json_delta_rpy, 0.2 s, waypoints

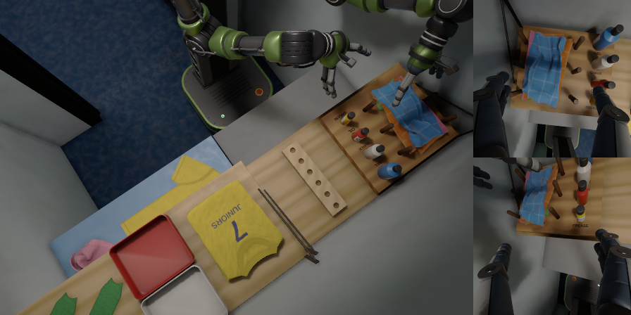R 541 96 512, 49 38 -78, 20 -92 -32, 126, tips 0 -75 146, 12 74 146, -12 74 146. L 687 224 519, 42 5 -90, 3 -100 -4, 126, tips 0 75 145, 12 -74 147, -12 -73 147. Base. Camera 700 -405 1376, -16 10 -98, 57 82 0

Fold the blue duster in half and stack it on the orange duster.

{"right": {"position": {"x": -13.4, "y": -25.9, "z": 5.3}, "rotation": {"roll": -2.4, "pitch": -0.7, "yaw": 1.0}, "thumb": {"thumb_x": 0.0, "thumb_y": 0.3, "thumb_z": -0.9}, "index": {"index_x": 0.0, "index_y": -0.1, "index_z": 0.1}, "middle": {"middle_x": 0.0, "middle_y": -0.8, "middle_z": -0.1}}, "left": {"position": {"x": -29.0, "y": 1.0, "z": 5.2}, "rotation": {"roll": -0.3, "pitch": -0.5, "yaw": 1.0}, "thumb": {"thumb_x": 0.0, "thumb_y": 0.6, "thumb_z": -0.2}, "index": {"index_x": 0.0, "index_y": -0.5, "index_z": 0.5}, "middle": {"middle_x": 0.0, "middle_y": -0.6, "middle_z": -0.2}}}
